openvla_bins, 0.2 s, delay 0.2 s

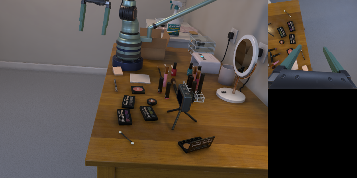R -157 -224 850, -18 96 20, -96 -21 17, 80. Camera 467, 8 -89 -45

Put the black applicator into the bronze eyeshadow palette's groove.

145 137 126 129 117 122 223
